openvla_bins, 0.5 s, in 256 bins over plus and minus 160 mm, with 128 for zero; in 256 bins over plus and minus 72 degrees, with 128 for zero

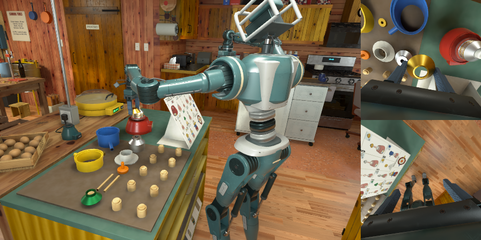R 283 -312 1369, -3 93 36, 83 -18 53, 110. L -246 -52 1153, -3 93 36, 28 -34 90, 67. Base. Camera 566, 3 -93 -36

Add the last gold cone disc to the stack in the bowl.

128 128 128 128 128 128 255 122 85 210 128 128 128 133 128 128 128
